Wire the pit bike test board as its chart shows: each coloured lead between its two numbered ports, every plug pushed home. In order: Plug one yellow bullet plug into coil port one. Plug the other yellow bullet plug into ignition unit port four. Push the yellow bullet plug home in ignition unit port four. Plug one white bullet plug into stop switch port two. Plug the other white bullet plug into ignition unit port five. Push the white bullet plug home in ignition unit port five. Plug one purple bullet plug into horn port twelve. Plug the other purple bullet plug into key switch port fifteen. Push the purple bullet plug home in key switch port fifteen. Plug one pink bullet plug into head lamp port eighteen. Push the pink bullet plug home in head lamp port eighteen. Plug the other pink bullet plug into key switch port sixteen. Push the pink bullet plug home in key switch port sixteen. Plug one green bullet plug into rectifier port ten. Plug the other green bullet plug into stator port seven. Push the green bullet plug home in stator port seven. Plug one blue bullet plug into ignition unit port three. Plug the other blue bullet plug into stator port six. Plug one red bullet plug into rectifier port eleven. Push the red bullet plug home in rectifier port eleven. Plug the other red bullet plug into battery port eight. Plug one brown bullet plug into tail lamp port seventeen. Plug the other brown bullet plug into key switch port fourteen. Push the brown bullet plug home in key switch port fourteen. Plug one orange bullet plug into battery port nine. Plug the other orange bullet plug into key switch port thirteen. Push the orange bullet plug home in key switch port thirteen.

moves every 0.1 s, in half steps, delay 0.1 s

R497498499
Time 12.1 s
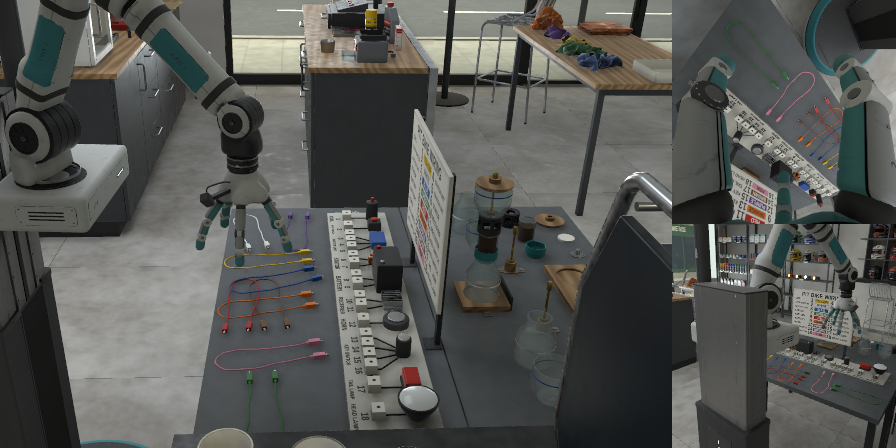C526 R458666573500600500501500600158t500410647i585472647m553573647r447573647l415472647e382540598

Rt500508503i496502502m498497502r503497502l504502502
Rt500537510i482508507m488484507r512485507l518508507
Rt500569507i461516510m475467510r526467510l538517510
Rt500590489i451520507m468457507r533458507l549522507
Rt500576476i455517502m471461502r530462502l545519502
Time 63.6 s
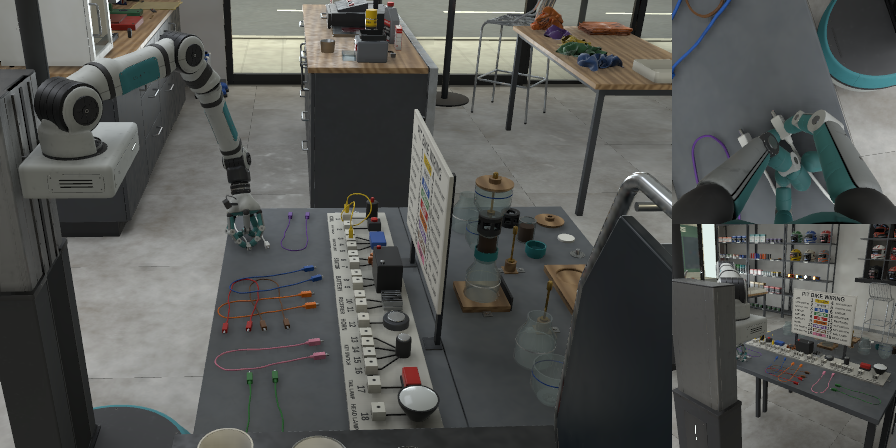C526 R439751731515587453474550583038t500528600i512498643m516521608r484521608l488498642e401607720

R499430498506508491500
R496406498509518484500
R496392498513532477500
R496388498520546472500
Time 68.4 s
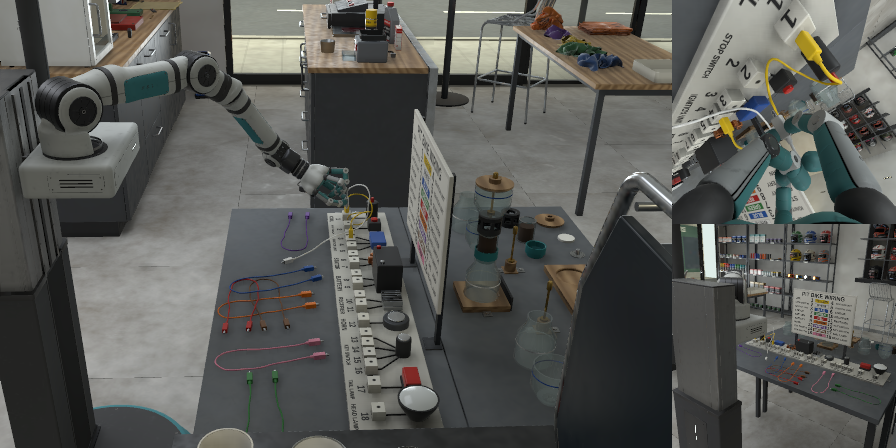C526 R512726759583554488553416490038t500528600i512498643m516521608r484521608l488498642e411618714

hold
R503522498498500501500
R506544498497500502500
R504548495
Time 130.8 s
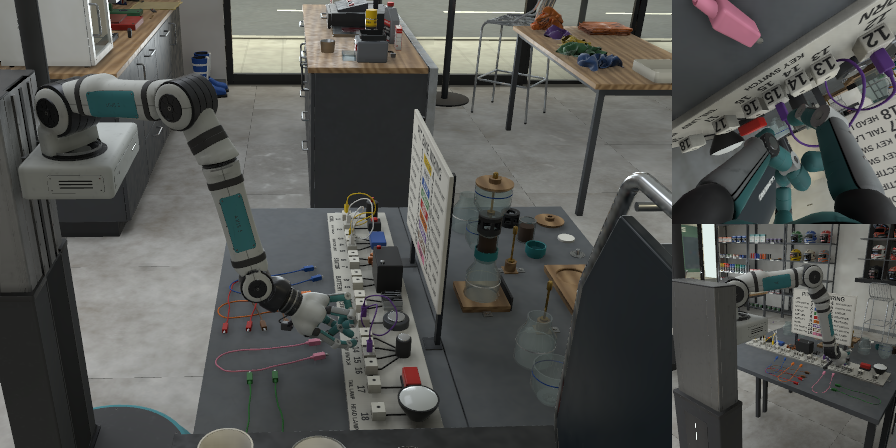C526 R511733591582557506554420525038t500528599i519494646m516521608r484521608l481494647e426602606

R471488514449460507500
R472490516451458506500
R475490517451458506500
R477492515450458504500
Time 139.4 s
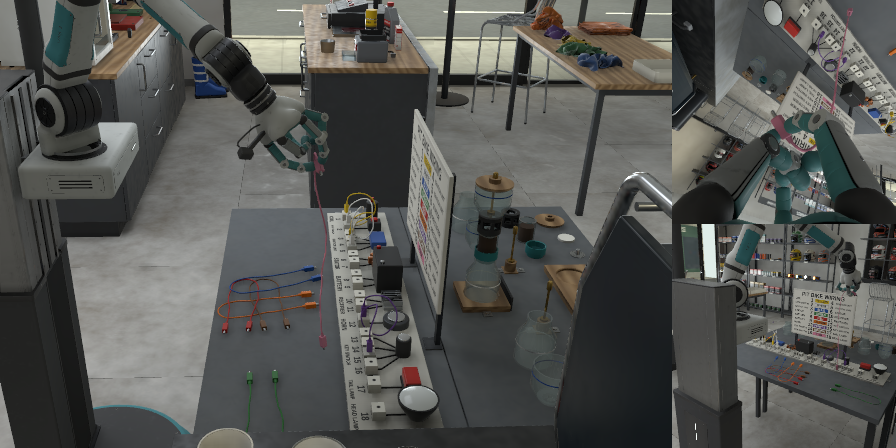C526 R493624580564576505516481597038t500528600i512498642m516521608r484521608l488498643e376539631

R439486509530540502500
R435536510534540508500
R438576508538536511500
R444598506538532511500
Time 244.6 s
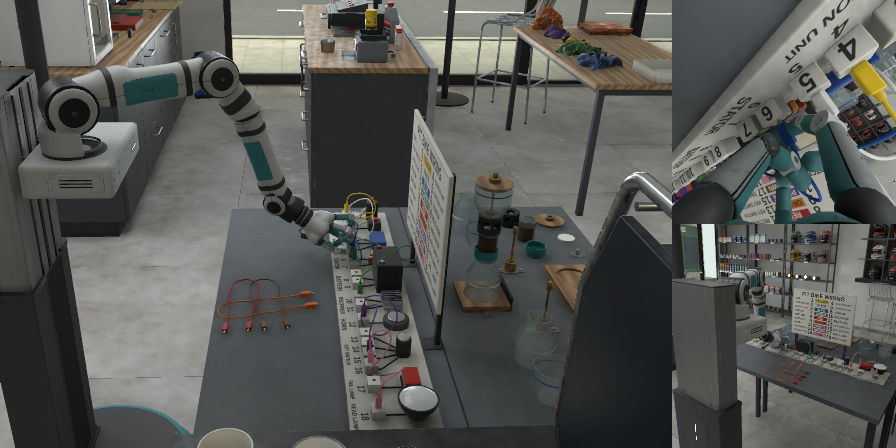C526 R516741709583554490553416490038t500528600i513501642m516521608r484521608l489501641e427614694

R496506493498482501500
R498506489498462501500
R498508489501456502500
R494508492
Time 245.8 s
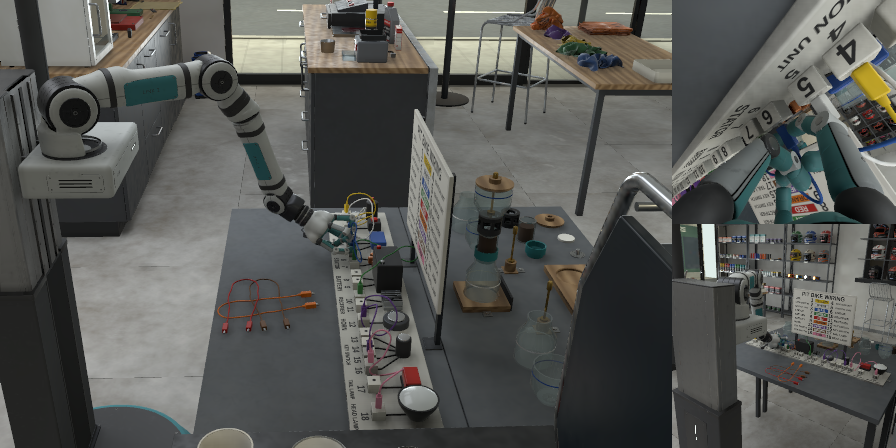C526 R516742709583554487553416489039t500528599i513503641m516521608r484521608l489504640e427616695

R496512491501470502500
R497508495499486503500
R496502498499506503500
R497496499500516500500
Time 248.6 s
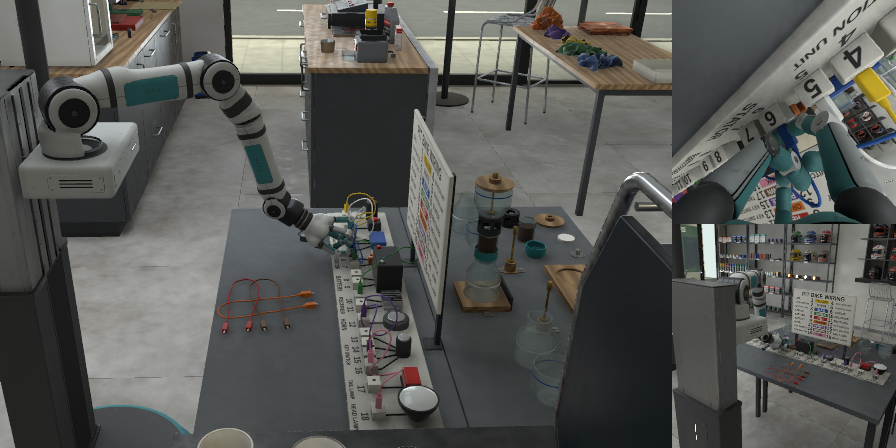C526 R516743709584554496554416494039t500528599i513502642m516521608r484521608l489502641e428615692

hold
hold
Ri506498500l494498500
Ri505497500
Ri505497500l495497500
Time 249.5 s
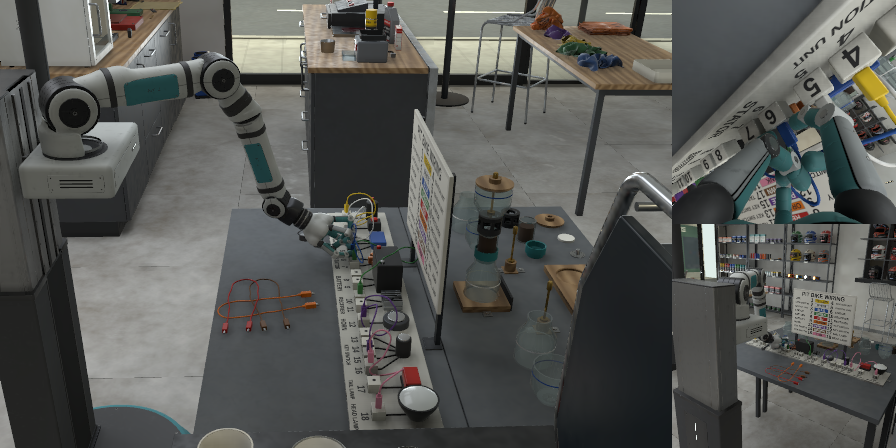C526 R516742709584554495554416494039t500528599i520496643m516521608r484521608l481496642e428614692

Ri498499502l506498501
Ri499500501l507497500
Ri499500501l508496500
Rl506494501
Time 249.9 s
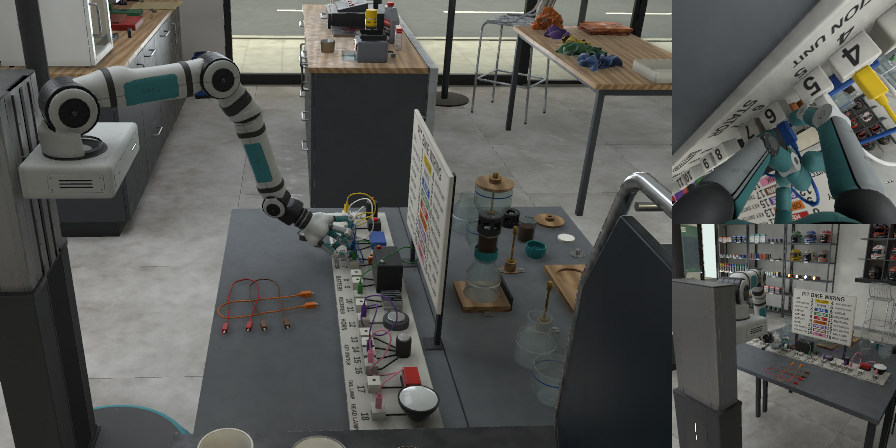C526 R516742709584554495554416494038t500528600i521494646m516521608r484521608l482496645e428614692

Ri497499500l504493501
R499500498l501491501
R488492501499498503500i495499499l498491500
R473482499499496506500i495500498l497491499
R449466488496490512500
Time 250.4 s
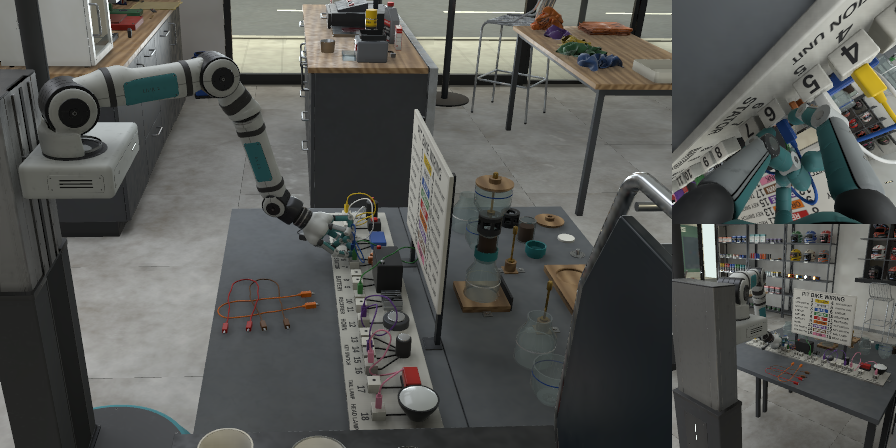C526 R515741709584555495555416495039t500528599i520493647m516521608r484521608l482493647e428613692

R431452476493484519500i502501500l499507499
R425456451492478527500l500508500
R450476457495482522500
Rl501501501
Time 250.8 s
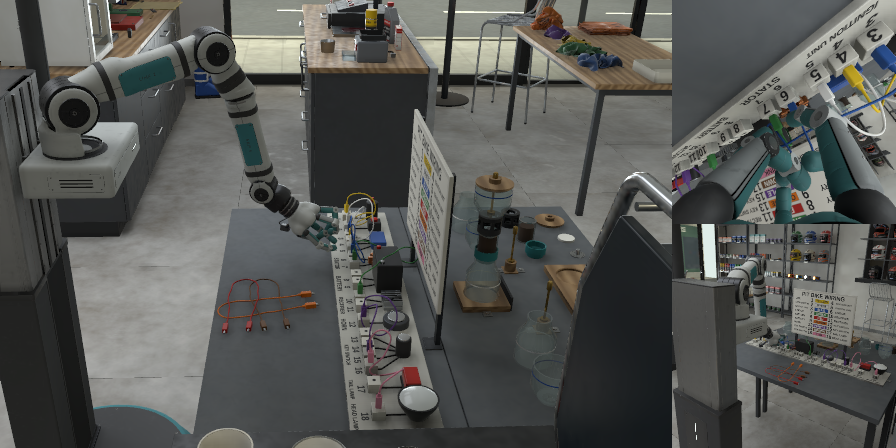C526 R500733702574567503567426507039t500528600i519494646m516521608r484521608l480494646e426593686

hold
hold
hold
R480492477498492508500
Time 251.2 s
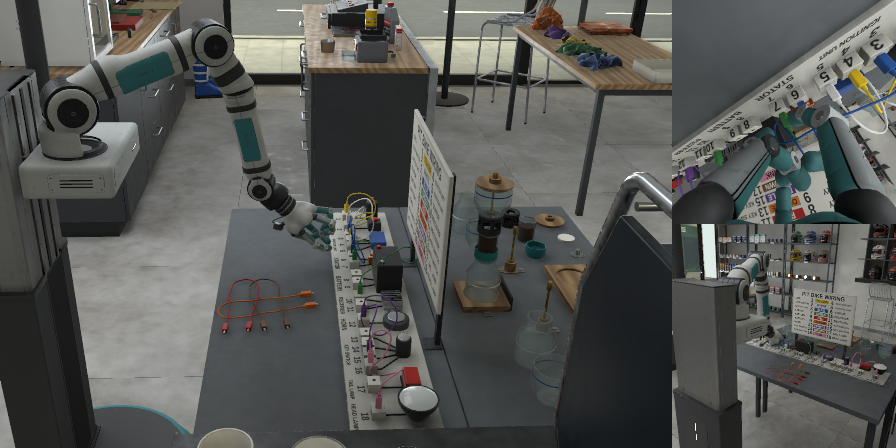C526 R500733702572569504568428508039t500528599i519494646m516521608r484521608l480494647e426593686

R464488459497484517500
R458488451494482521500
R457488454494482521500
R459488455494482521500
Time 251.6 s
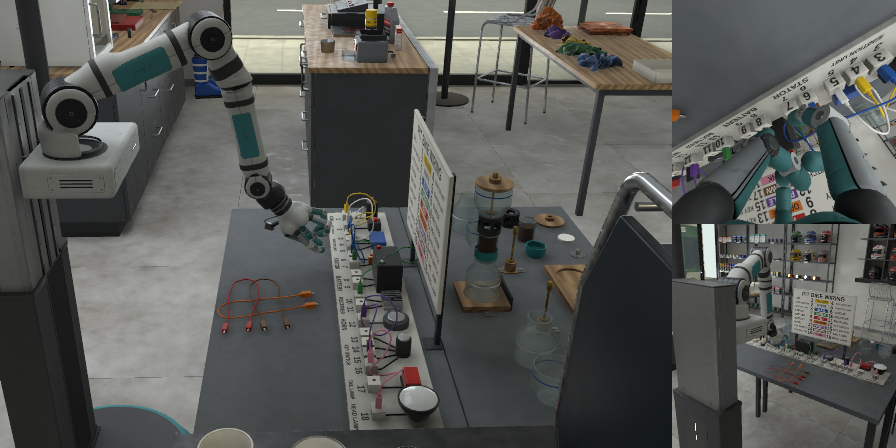C526 R493732695565576508574435517039t500528599i519494646m516521608r484521608l481494647e426586679

R456488452493480522500
R448490439489472527500
R437492427483464533500
R437494427478462532500
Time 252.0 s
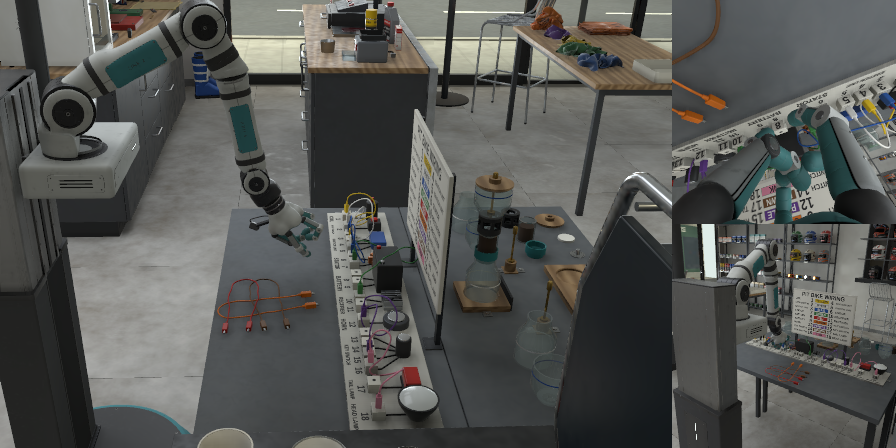C526 R483730684549586513580450534039t500528600i519494646m516521608r484521608l481494647e425578669

R442496438477464527500
R445498443474462527500
R444498441470458527500
R440500439466456525500
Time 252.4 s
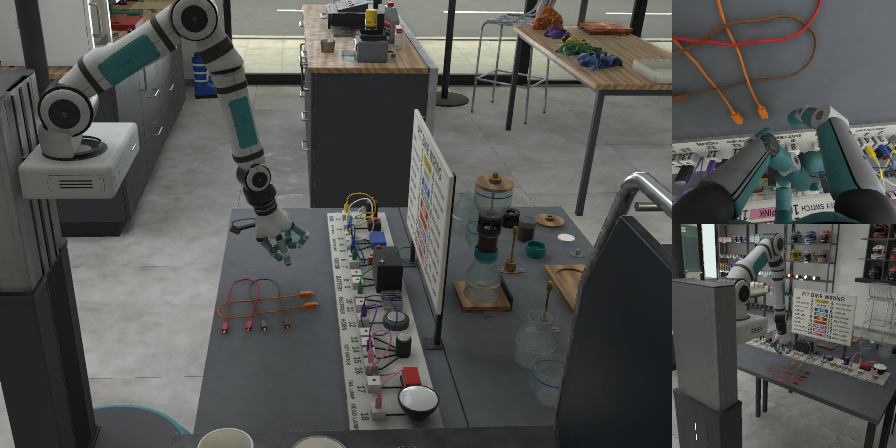C526 R468729668524597505572479566039t500528599i519494646m516521608r484521608l481494647e423571659

R441502440463454524500
R440506439459452522500
R439508440459454522500
R439512440459454522500
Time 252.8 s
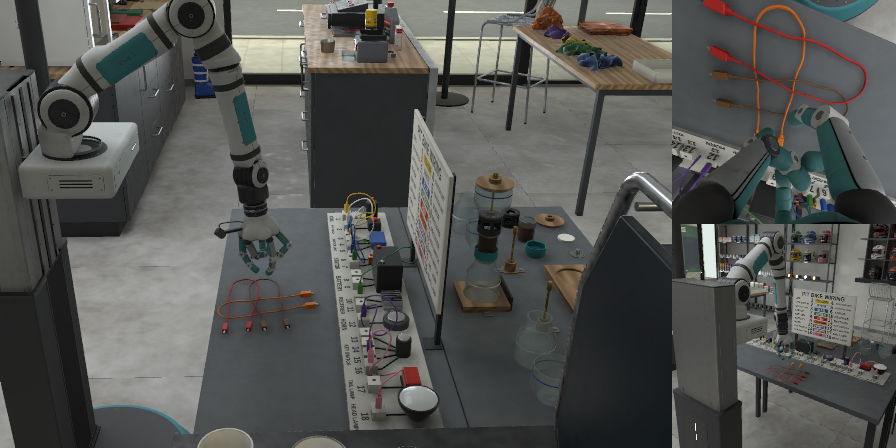C526 R455730654508598483545511589038t500528600i519494646m516521608r484521608l481494647e422571660

R440518442462454523500
R441526443466456520500
R447530449471464517500
R456530459477472515500
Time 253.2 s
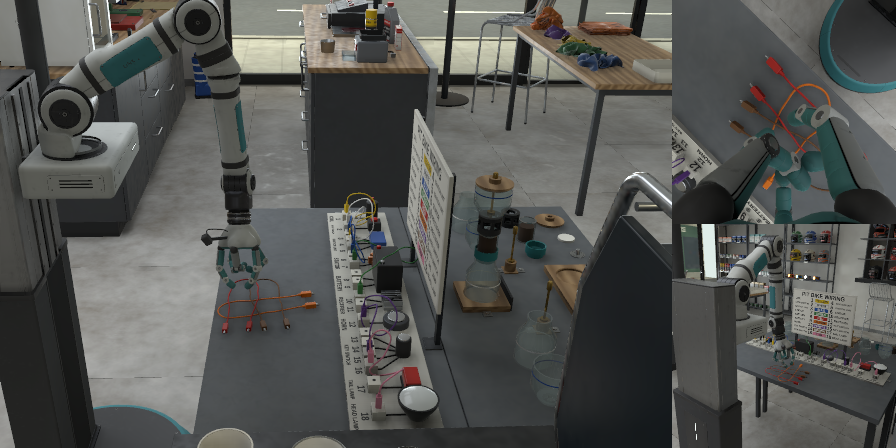C526 R444734642503592462514538592039t500528599i519494646m516521608r484521608l481494647e425576663

R470524472483482511500
R482514483490490507500
R490506492
R495500496500498500500
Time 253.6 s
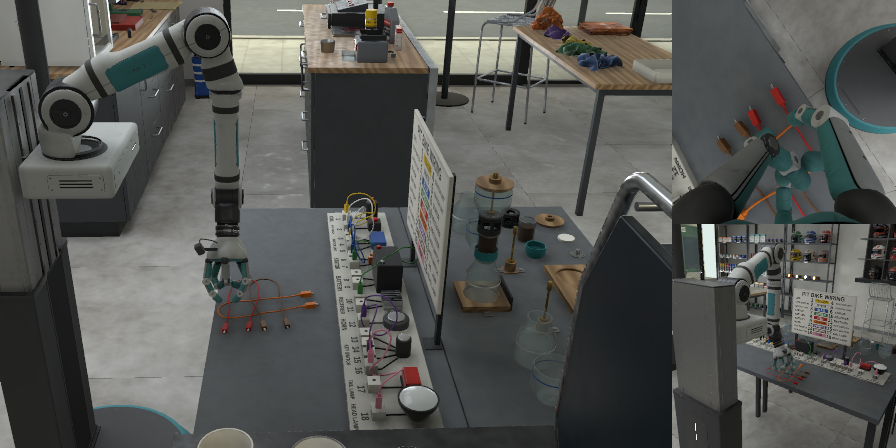C526 R437739635502587450497550587038t500528600i519494646m516521608r484521608l481494647e429583665

hold
hold
R499508488500502500500
R500518474500504500500
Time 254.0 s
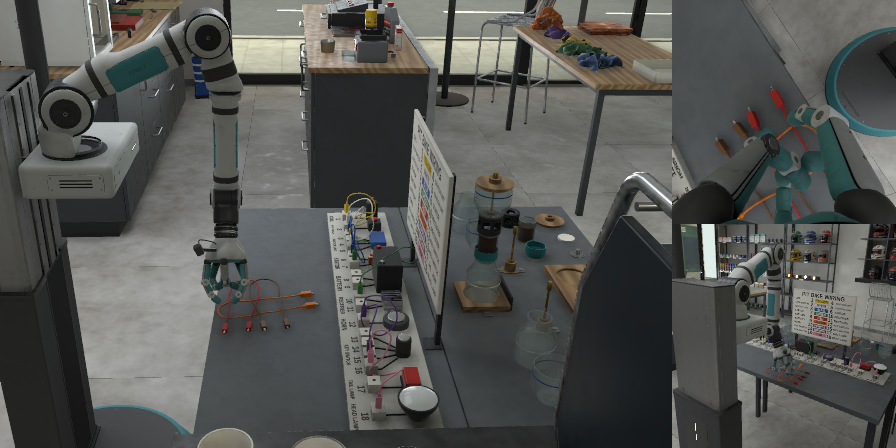C526 R437739635502587450496550587039t500528599i519494646m516521608r484521608l481494647e429583665

R501526461500504500500
R502534456501504497500
R501536466499504498500
R498534479500502500500
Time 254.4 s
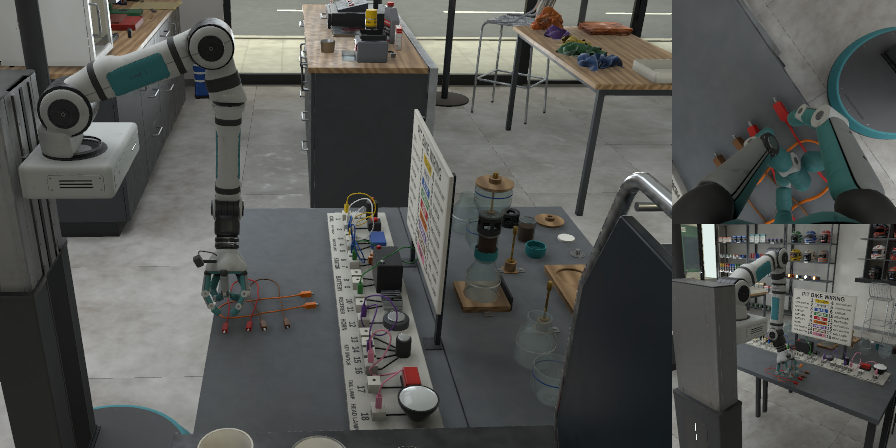C526 R437745628501587450499550587039t500528600i519494646m516521608r484521608l481494647e433589658

R498524489
R498514494500500500500
hold
R497500499
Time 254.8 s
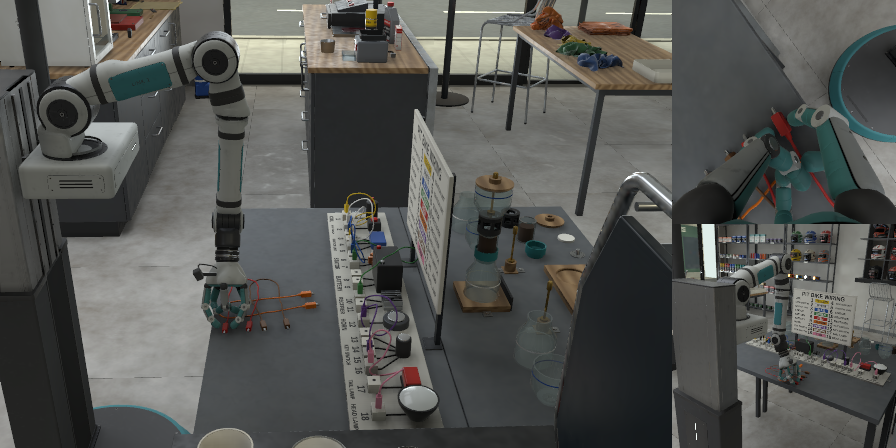C526 R438751625500587450499550587039t500528599i519494646m516521608r484521608l481494647e435595656

hold
hold
Ri494502500l506502500
Ri488504493l512504493
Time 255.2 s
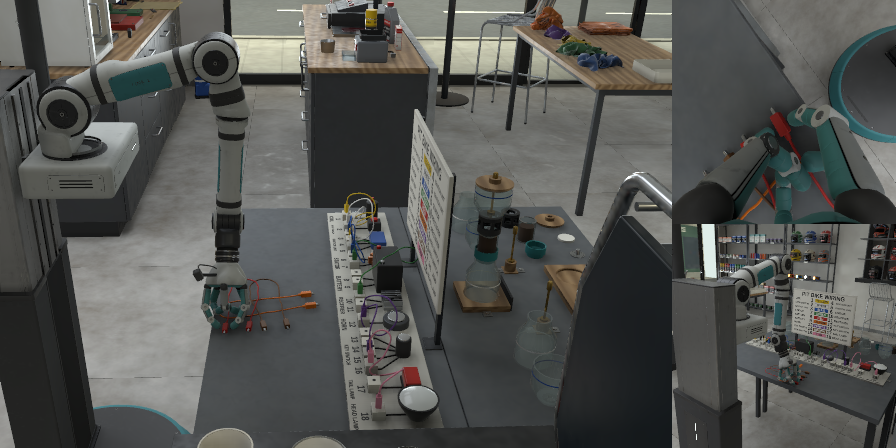C526 R437751625500587450499550587039t500528599i519494646m516521608r484521608l481494647e435595656

Ri488504493l512504493
Ri488504493l512504493
Ri488502492l512502492
Ri488500492
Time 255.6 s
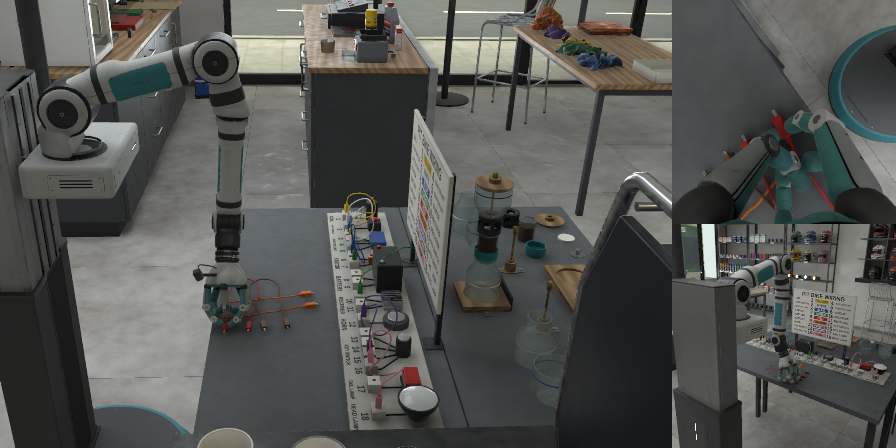C526 R437751625500587450499550587039t500528599i512498643m516521608r484521608l488498644e435595656

Rl512500492
hold
Ri489500494
hold
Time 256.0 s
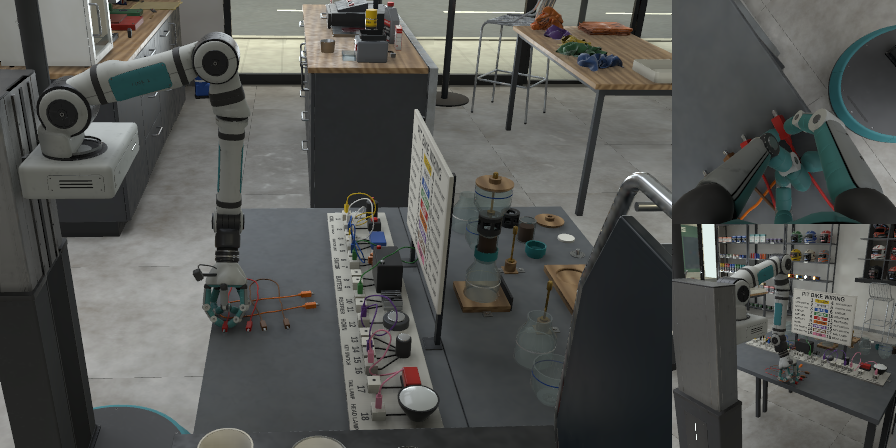C526 R437751625500587450499550587039t500528599i511498642m516521608r484521608l488498643e435595656

hold
R499484498
R499462498501502497500
R501430494503508493500
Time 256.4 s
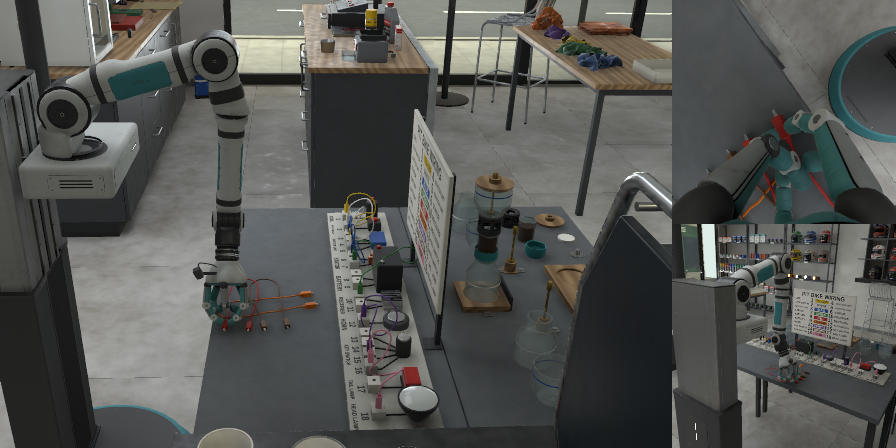C526 R437747625501587450500550587039t500528600i512498642m516521608r484521608l488498643e434591656

R503400491503514491500
R509382482500522486500
R515374476500528481500
R519372471498532479500
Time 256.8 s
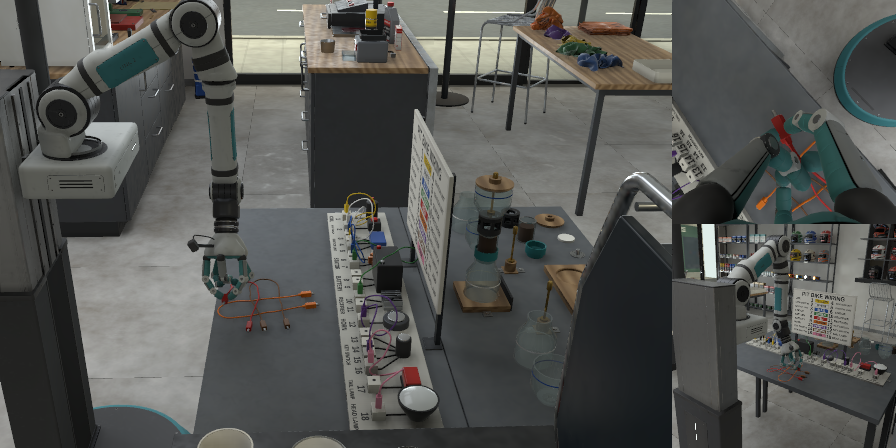C526 R439726622502587451515548586039t500528599i512498642m516521608r484521608l488498643e425574653

R520370468498534479500
R520370468497534478500
R521370467496534479500
R521370467496536479500
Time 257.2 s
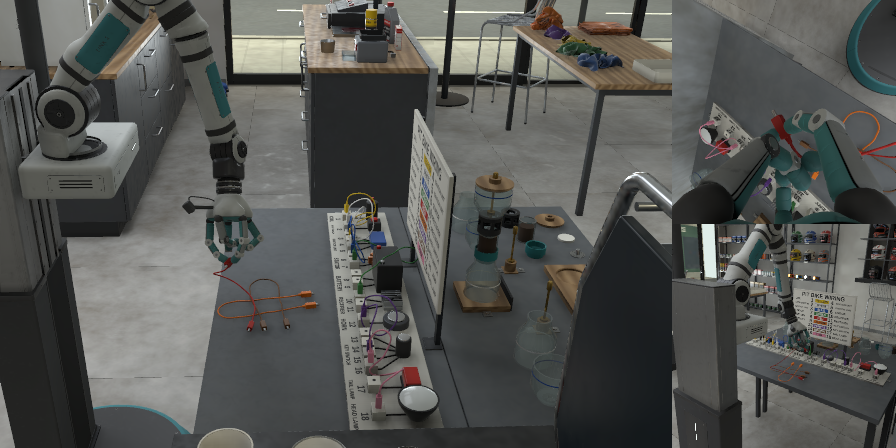C526 R444698616505586449544544578038t500528600i512498642m516521608r484521608l488498643e405552649

R522370468497536478500
R522370468499536477500
R521368470499536477500
R516370473500534478500
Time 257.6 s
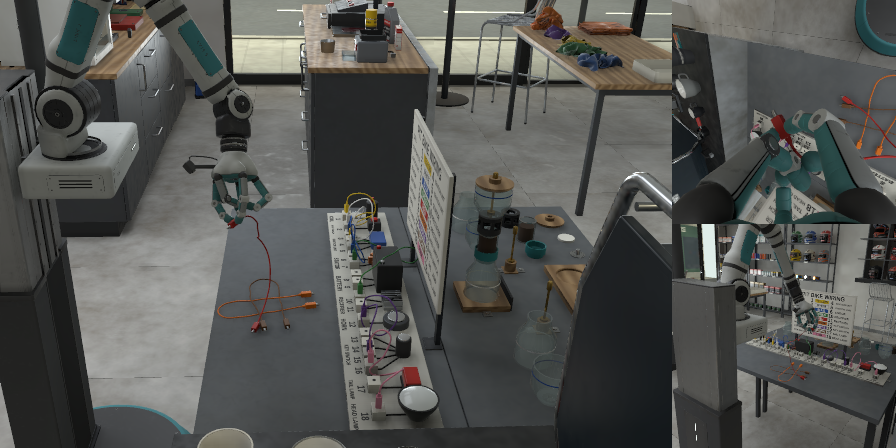C526 R449669609506585447570534563039t500528599i512498642m516521608r484521608l488498643e383539647

R512372482500532478500
R510372501502526477500
R508378523503520476500
R510398548502508474500
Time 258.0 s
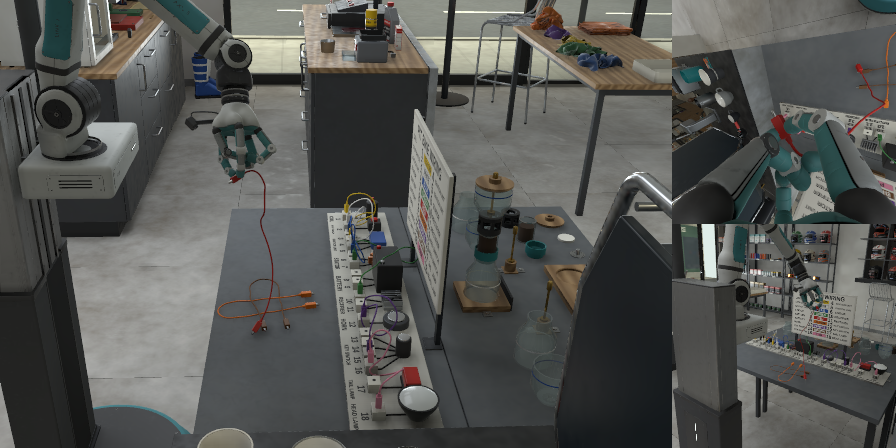C526 R452638609510584447588517545038t500528600i512498642m516521608r484521608l488498643e358534648

R515422567502498474500
R519454576502494482500
R521480579504490488500
R522494581503488491500
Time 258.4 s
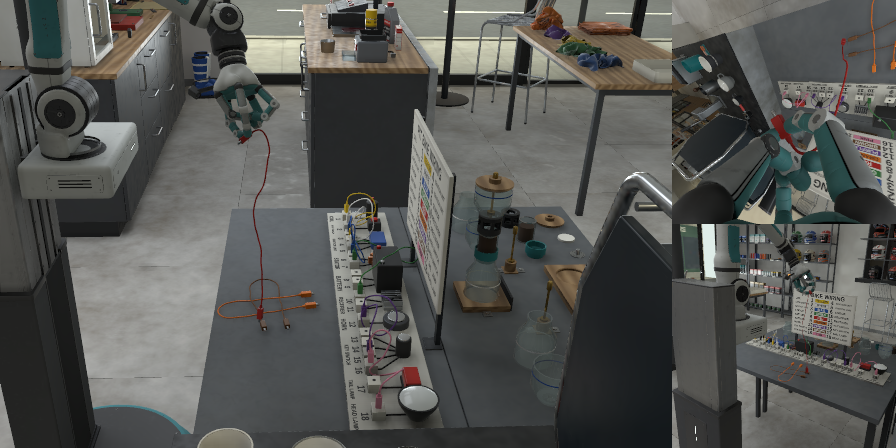C526 R456627623523583449588505547039t500528599i512497642m516521608r484521608l488498643e349534649

R522498581504490492500
R522500581506490494500
R522502581506490494500
R522512581505490497500
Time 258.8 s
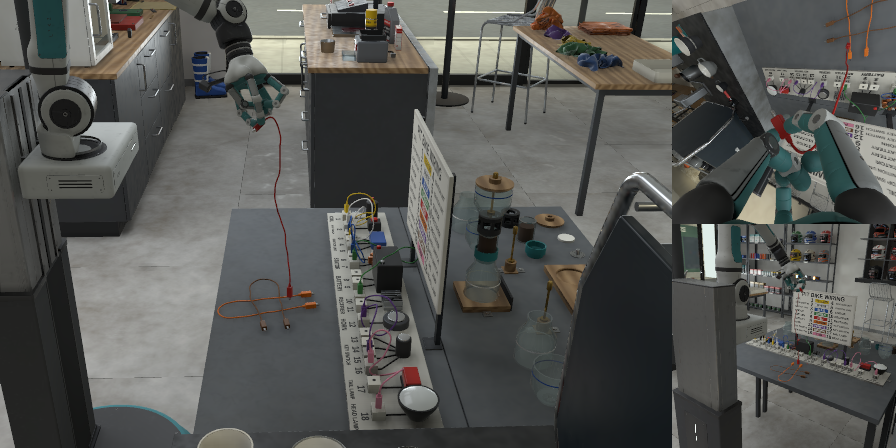C526 R461626642532583453584498554039t500528599i512497642m516521608r484521608l488498643e350534649

R521528579504492499500
R520560573506492501500
R519588562507490503500
R517608537510488501500
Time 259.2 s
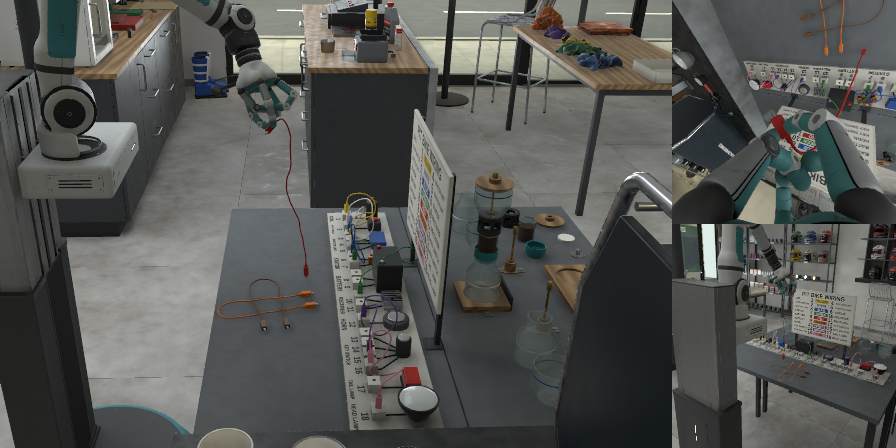C526 R466636660534584458581497559039t500528599i512497642m516521608r484521608l488498643e359534652

R518616512516484499500
R528616488523486495500
R544610473531492492500
R558606464537498487500
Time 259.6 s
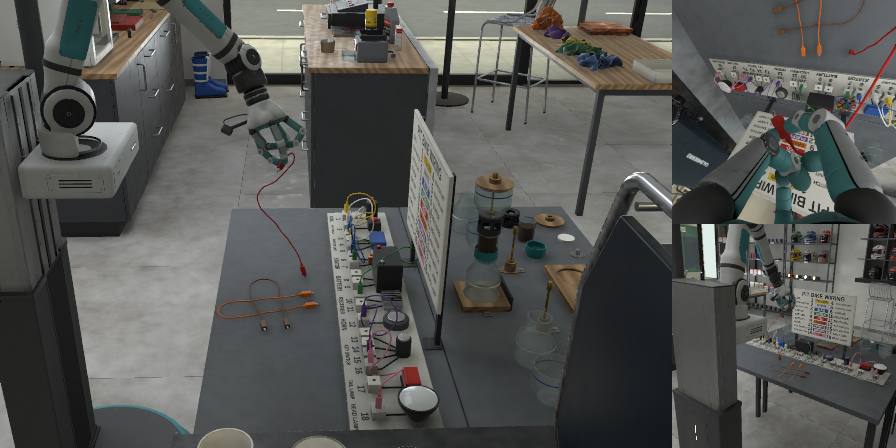C526 R472661663539588472575487565039t500528599i512497642m516521608r484521608l488498643e374537657

R570602461541500485500
R572598460542500484500
R569596459544500483500
R566594459546502479500
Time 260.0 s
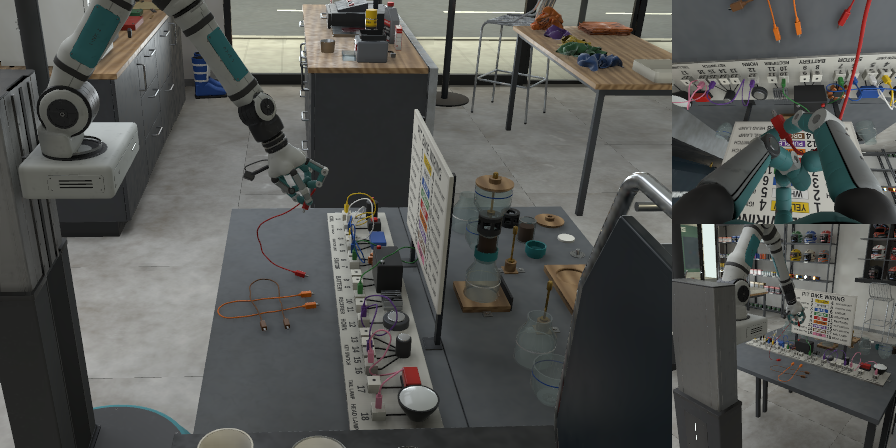C526 R490687656549587502572458556039t500528600i512497642m516521608r484521608l488498643e401549651

R565590457545502477500
R563588458540502474500
R561590462537502473500
R559588463532500472500
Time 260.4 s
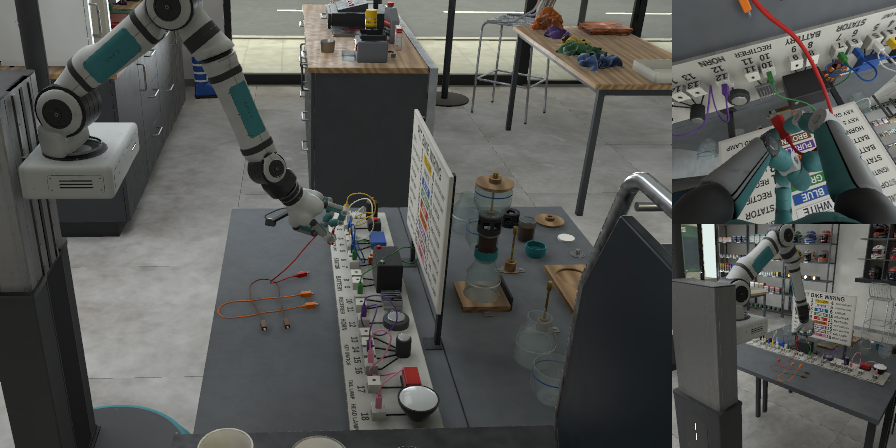C526 R503705650561576524565435540039t500528599i512497642m516521608r484521608l488498643e417563642

R556582465526500471500
R548572471517500475500
R539560476508500480500
R528538484503500486500
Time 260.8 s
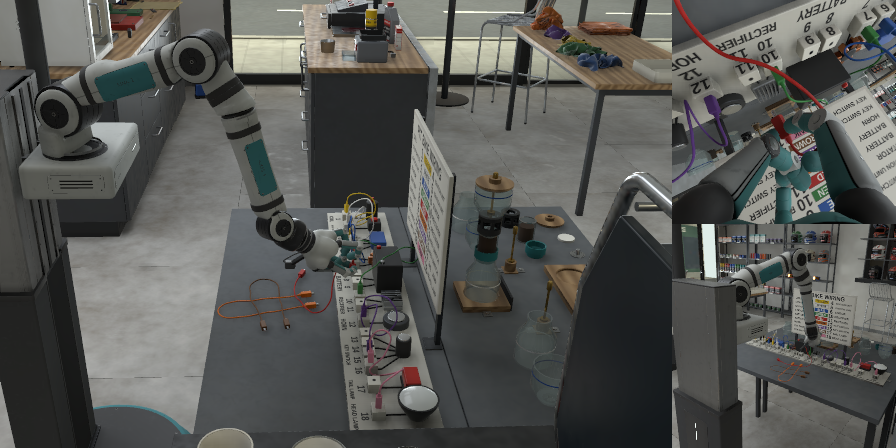C526 R515722644572559536552419528038t500528600i512497642m516521608r484521608l488498643e431588631

R515520490
hold
R499500496
hold
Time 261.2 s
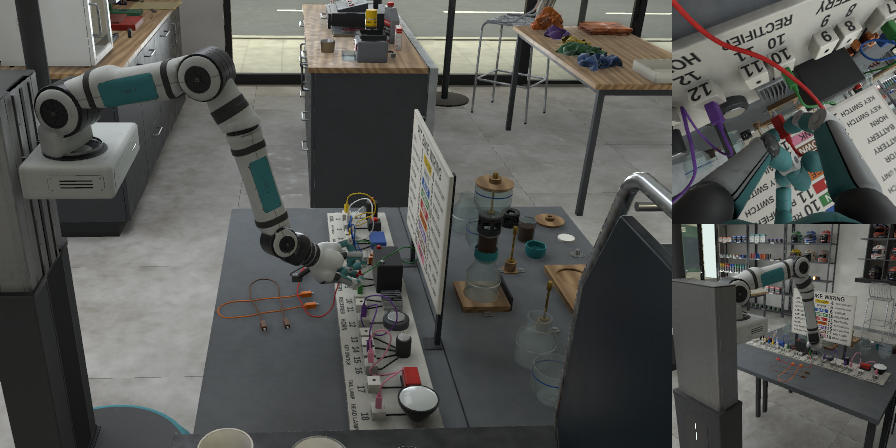C526 R518726643575555536548417528039t500528599i512497642m516521608r484521608l488498643e434597629

hold
hold
hold
hold
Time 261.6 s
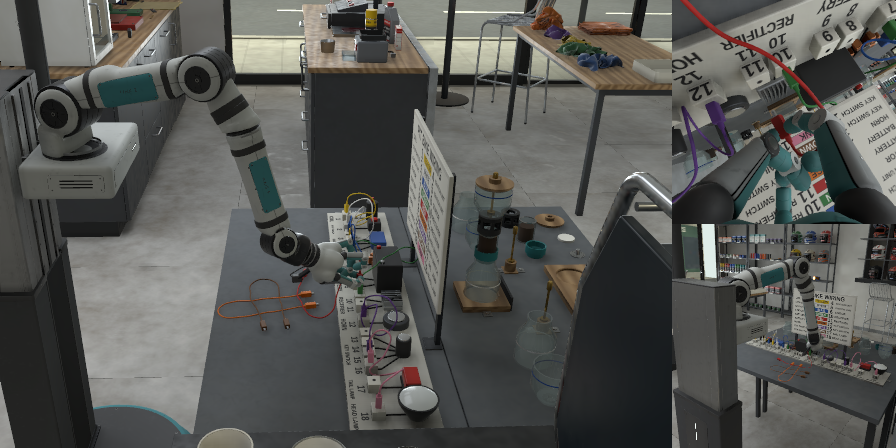C526 R518726643575555536548417528038t500528600i512497642m516521608r484521608l488498643e434597629

hold
R503520501504500499500
R507542500510500501500
R506544498
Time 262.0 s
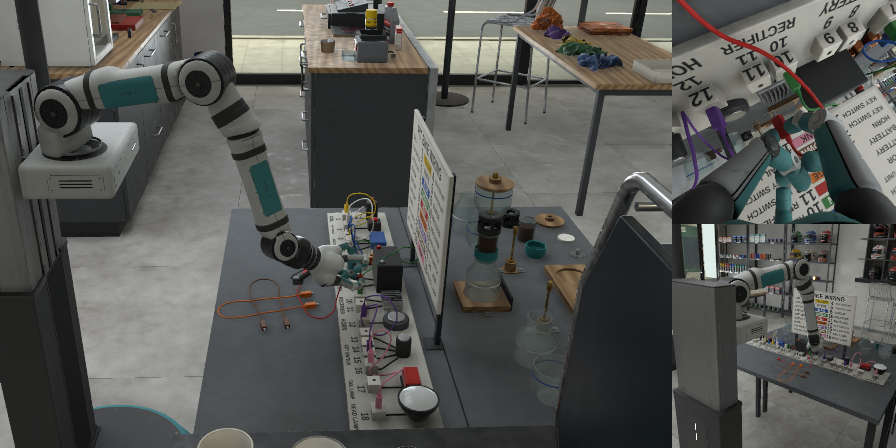C526 R519729643575555538548416526039t500528599i512497642m516521608r484521608l488498643e434599629

R502532499
R497522499
R496520501
R499514498
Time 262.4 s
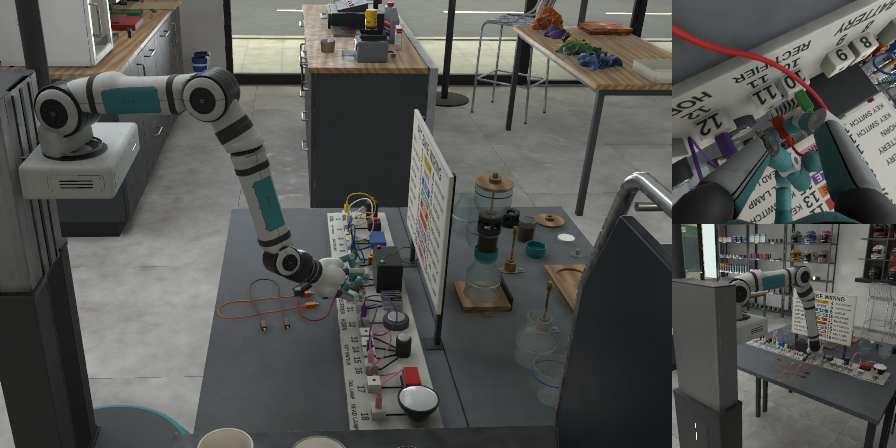C526 R520737643575554539548416524039t500528599i512497642m516521608r484521608l488498643e436608628

R500512500
R497512499
R497512499
hold
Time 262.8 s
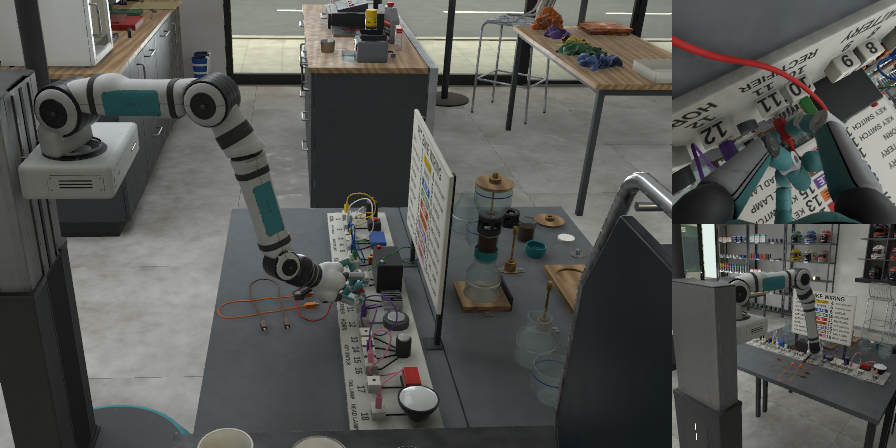C526 R520739642575554539548416524039t500528599i511501641m516521608r484521608l488500642e436611627

R498506501
hold
hold
R498504504
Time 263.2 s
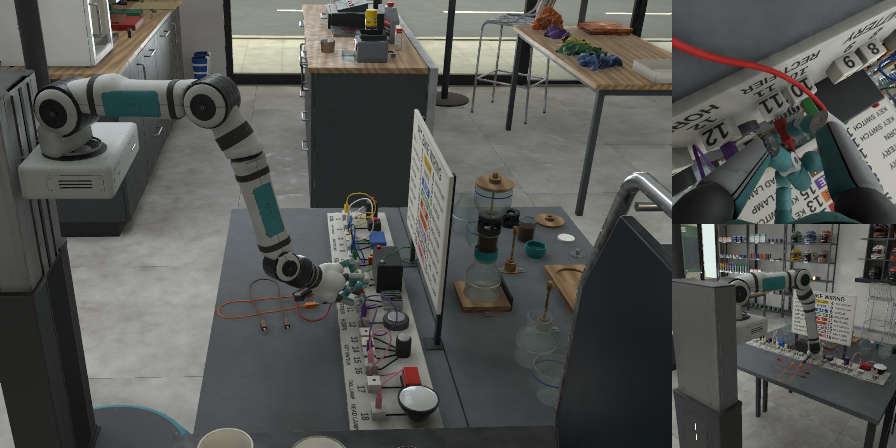C526 R520739642575554539548416524039t500528599i511501641m516521608r484521608l488500642e436611627

R499506506500502500500
R499508506500512500500
R497512507501522502500
R496512508501528502500
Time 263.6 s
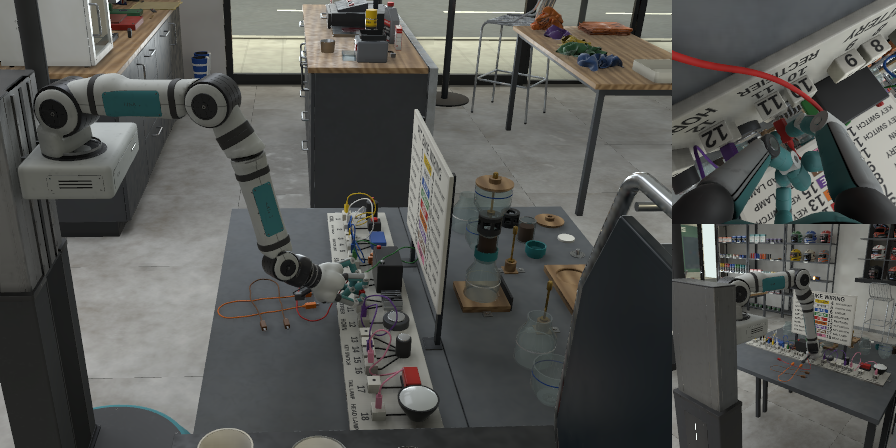C526 R520740643578553532550415519039t500528600i511502640m516521608r484521608l488502642e437611630

R496512508498530501500
R494510506498530501500
R494510506499530503500
R496506505500530500500
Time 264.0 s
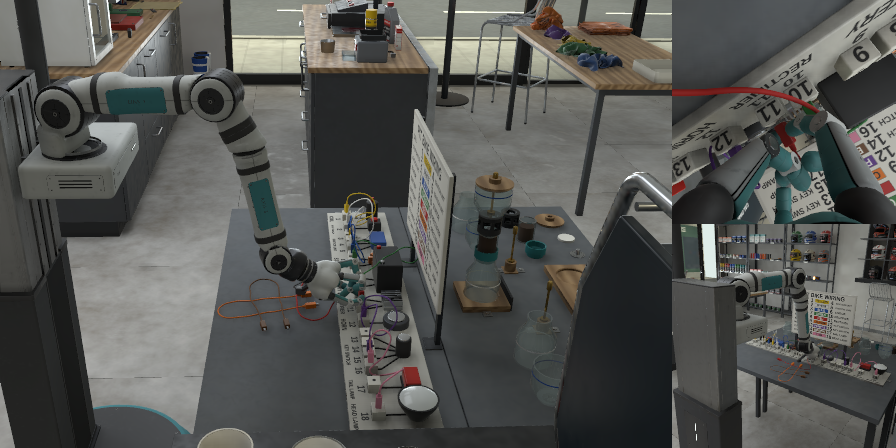C526 R520741644583554517553416510039t500528599i511501641m516521608r484521608l488501642e438610636

R495504503500526500500
R496504501500510500500
R497504499498492501500
R498506497499480503500
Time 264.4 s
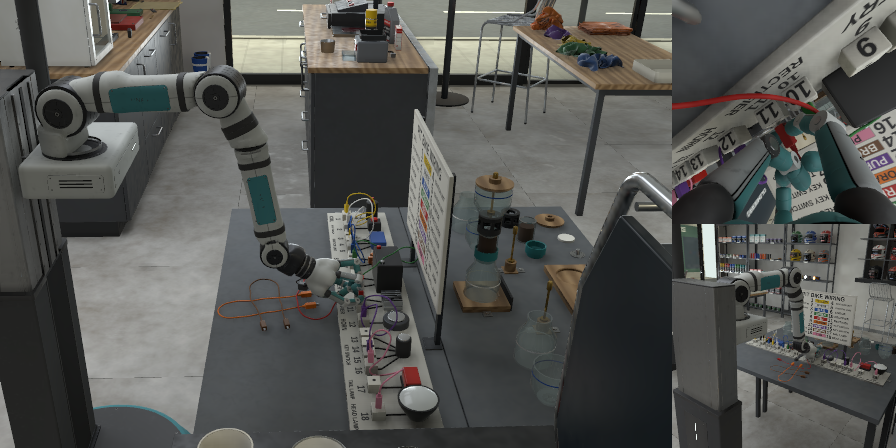C526 R520741644584553507553415503038t500528600i511501641m516521608r484521608l488502642e439610642

R497506495501472502500
R498506494500466500500
R498506494500466500500
R498508494501466502500
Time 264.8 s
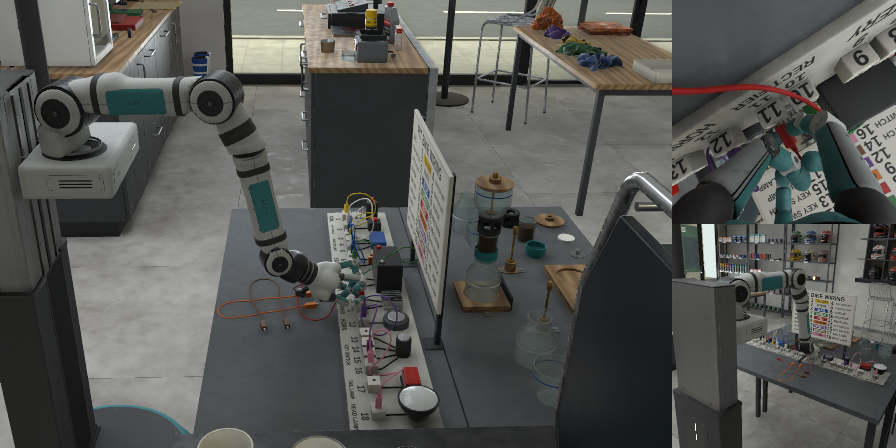C526 R520741643580553527551415516039t500528599i512501641m516521608r484521608l488502641e437612633

R498510497501470502500
R496510498
R496510501499502503500
R495506503499514503500
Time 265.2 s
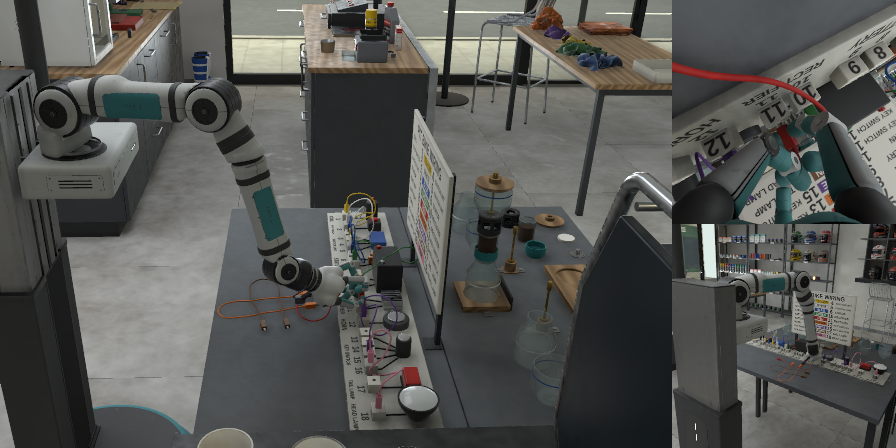C526 R520742643576553536548415522039t500528600i512503641m516521608r484521608l489502641e437614628

R496500505498520501500
R496496505500520500500
R496494505500520500500
R497496502500514500500
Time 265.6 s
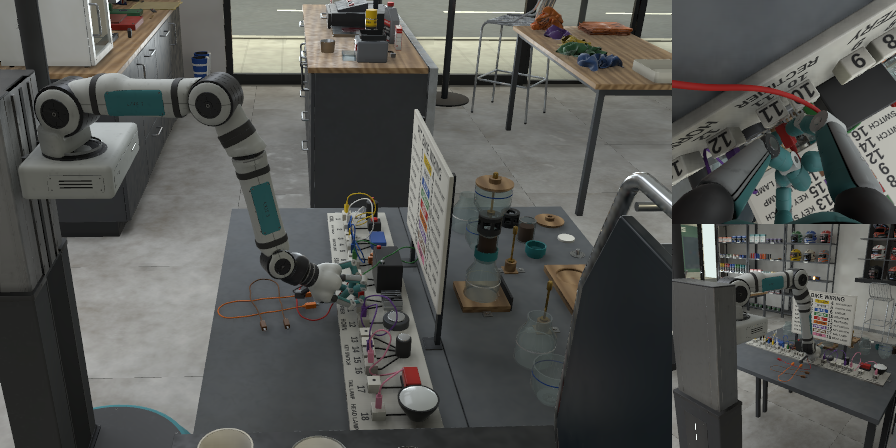C526 R520741643580554526551416515039t500528599i512501641m516521608r484521608l488501642e437611632

hold
hold
Ri506498500l494498500
Ri505497500l495497500
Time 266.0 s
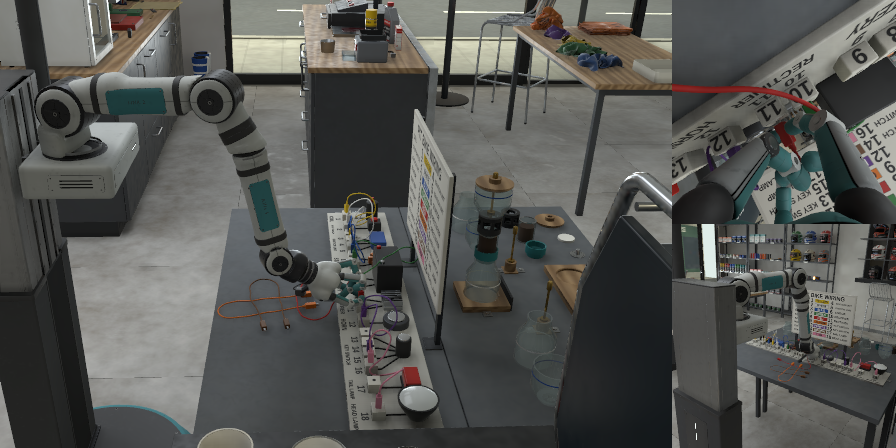C526 R520741643582554522552416513039t500528599i512499642m516521608r484521608l488500642e438610634

Ri505497500l495497500
Ri506497500l494497500
Ri504498503l496497503
Ri499499502l501498502
